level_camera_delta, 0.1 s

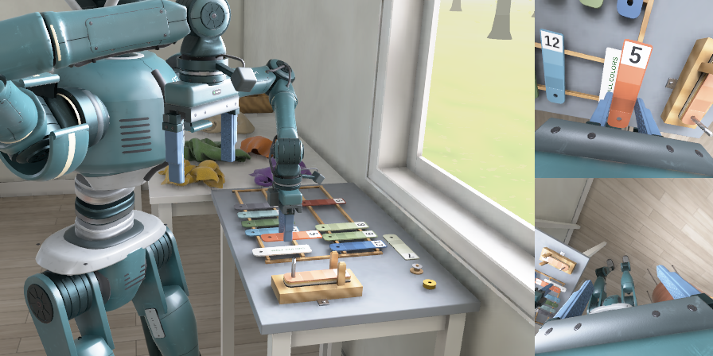R -86 256 796, 0 100 0, -53 0 -85, 110. L 60 593 1298, 0 100 0, 22 0 -98, 39. Base. Camera 668, 1 33 94, 100 -3 0

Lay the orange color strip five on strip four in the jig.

R500500500 L515482454500500500494 B500500500
